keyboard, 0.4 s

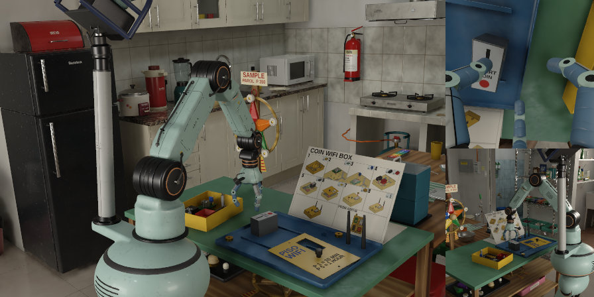R 75 695 1766, -1 100 0, -39 0 92, 84, tips 0 -50 147, 43 25 146, -44 25 147. Base. Camera 804, -1 26 97, 100 5 0

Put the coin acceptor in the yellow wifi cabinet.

> d36 r2 s23 i1 q11
